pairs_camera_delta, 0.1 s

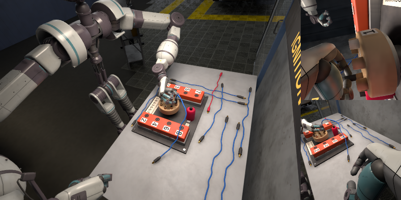R -203 287 552, -15 21 97, 98 -11 18, 6, tips 24 39 133, 26 77 135, 8 54 93. L 163 7 920, 79 58 -22, 56 -52 64, 0, tips 18 -46 132, 27 -73 136, 8 -56 78. Base. Camera 807, -14 -70 -70

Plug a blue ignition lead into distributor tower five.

R: position x=+1 y=-1 z=-1 grip=-1 thumb thumb_x=+0 thumb_y=+0 thumb_z=+0 index index_x=+0 index_y=+0 index_z=+0 middle middle_x=+0 middle_y=+0 middle_z=+0 | L: position x=+3 y=+5 z=+8 rotation rx=+0.2 ry=+0.0 rz=-0.1 thumb thumb_x=+10 thumb_y=-27 thumb_z=-17 index index_x=+7 index_y=+29 index_z=-21 middle middle_x=+0 middle_y=+0 middle_z=+0 | base forward=+0 left=+0 turn_left=+0.0
